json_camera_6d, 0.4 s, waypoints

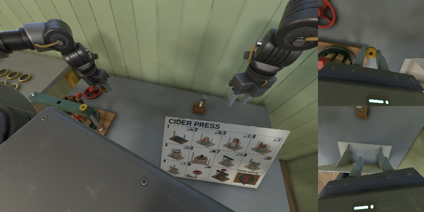R 282 -17 487, 0 57 82, 98 -15 10, 46. L -266 -86 676, 19 49 85, 95 13 -29, 30. Base. Camera 682, 0 -57 -82
{"right": {"position": [0.282, -0.017, 0.487], "rotation": [-0.182, -0.805, 0.564, 0.983, -0.151, 0.103], "gripper": 0.046}, "left": {"position": [-0.266, -0.086, 0.676], "rotation": [0.255, -0.863, 0.437, 0.948, 0.135, -0.287], "gripper": 0.030}, "base": [0.000, 0.000, 0.000]}

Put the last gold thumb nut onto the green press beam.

{"right": {"position": [0.282, -0.017, 0.487], "rotation": [-0.182, -0.805, 0.564, 0.983, -0.151, 0.102], "gripper": 0.046}, "left": {"position": [-0.416, -0.096, 0.612], "rotation": [-0.189, -0.856, 0.481, 0.973, -0.228, -0.024], "gripper": 0.000}, "base": [0.000, 0.000, 0.000]}
